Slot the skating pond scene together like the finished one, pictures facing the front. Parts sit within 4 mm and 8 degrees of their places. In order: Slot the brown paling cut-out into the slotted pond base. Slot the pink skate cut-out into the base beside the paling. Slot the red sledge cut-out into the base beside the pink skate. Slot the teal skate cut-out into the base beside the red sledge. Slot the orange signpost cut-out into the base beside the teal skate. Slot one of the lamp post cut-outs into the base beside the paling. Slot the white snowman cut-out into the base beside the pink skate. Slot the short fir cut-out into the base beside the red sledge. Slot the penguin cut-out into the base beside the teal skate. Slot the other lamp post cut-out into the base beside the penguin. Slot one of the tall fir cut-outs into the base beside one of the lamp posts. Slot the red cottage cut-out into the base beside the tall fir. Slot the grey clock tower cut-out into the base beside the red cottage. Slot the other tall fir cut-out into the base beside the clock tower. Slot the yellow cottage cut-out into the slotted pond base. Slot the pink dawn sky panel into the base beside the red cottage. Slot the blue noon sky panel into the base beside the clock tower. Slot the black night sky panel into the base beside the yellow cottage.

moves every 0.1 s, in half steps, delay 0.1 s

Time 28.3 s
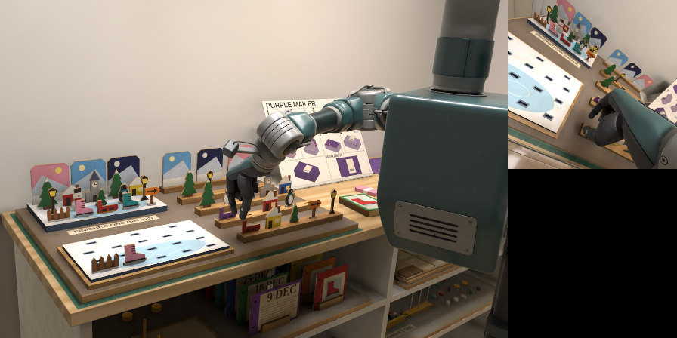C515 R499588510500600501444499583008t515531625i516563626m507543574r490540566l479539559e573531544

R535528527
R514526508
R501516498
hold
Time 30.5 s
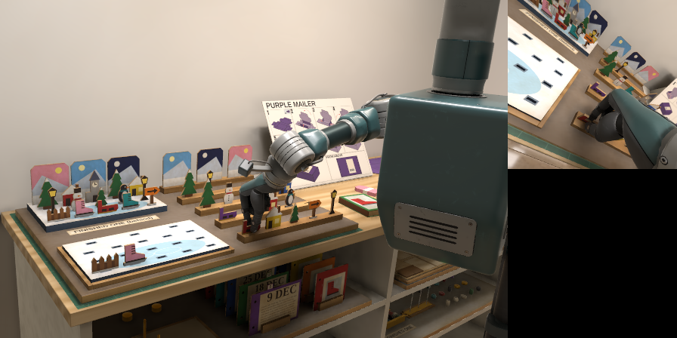C515 R505598516501600500443500582000t515539624i516553626m507544570r491540562l479539556e584535546

R483460482m500500497l500500498
R459468464m500500497r500500497l500501498
R439476448500502500500
R426484436500504500500t502511496m500500497r499501498l500501498
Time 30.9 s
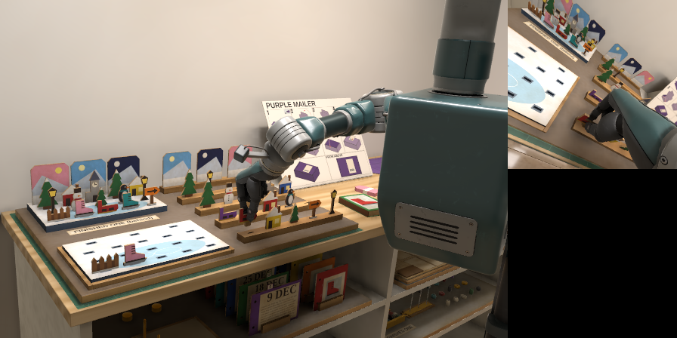C515 R501590512500600500443500582000t515539624i516553626m507544566r491540559l479540553e578532545

R424494432501506498500
R424502432
R424508432502504501500m500501499r500501499l500501499
R423512433500504503500
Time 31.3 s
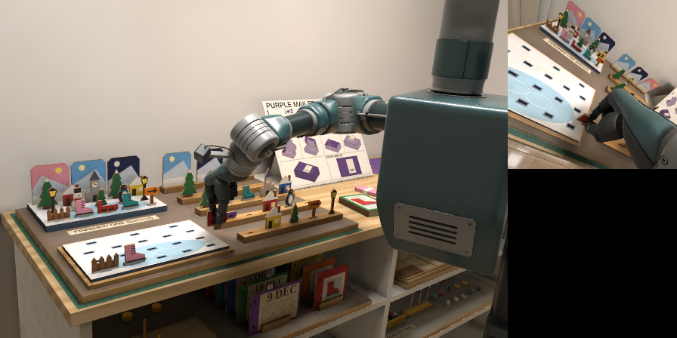C515 R484589498501600501445500584000t515539624i516553626m507544563r490541557l479541551e554533537

R424514435502504501500
R430516437r500502499
R440518444
R458516460
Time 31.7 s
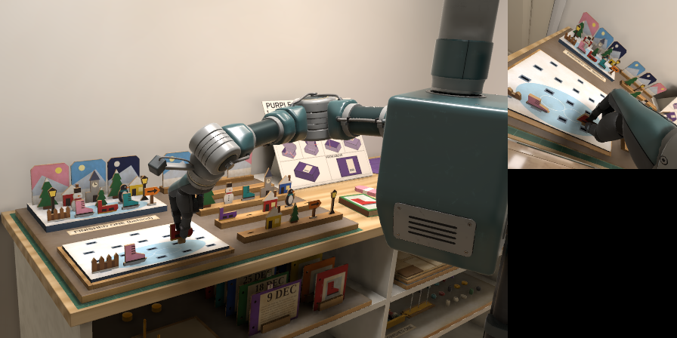C515 R468592484501600502448499585000t515539624i516553626m507545563r490542556l478542551e536536523

R474510475
R488504489
hold
hold
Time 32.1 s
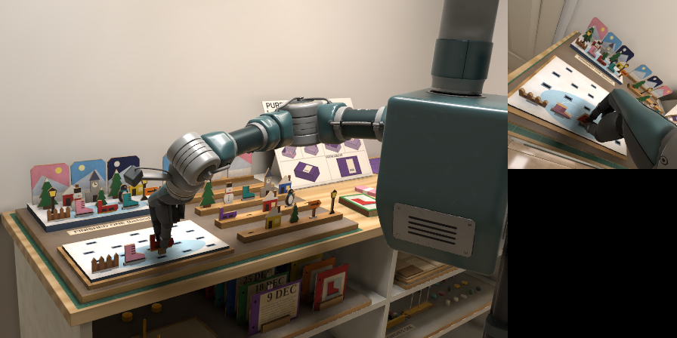C515 R461594478501600502448499585000t515539624i516553626m507545563r490543556l478542551e530537517

hold
hold
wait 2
R501502498
R501504498499500502500
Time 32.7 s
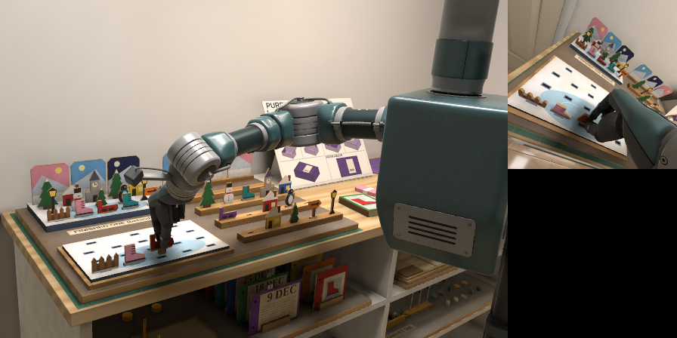C515 R461594478500600502448499585000t515539624i516553626m507545563r490543556l478542551e530537517

R501508498
R501508498
R501510496502500501500
R501510496503500502500
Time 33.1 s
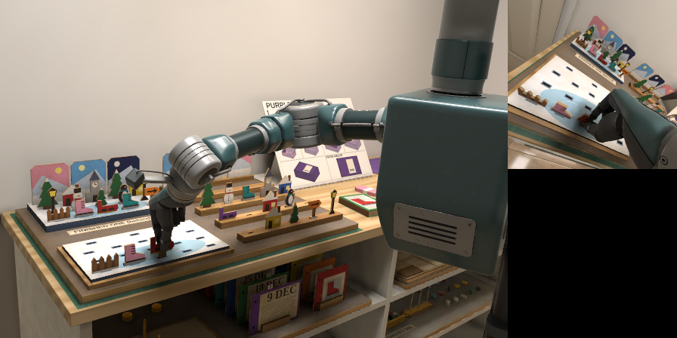C515 R461596478500600501448499585000t515539624i516553626m507545563r490543556l478542551e531538517

R502510494505500504500
R504510495506500505500
R502510497505500504500
R502510497
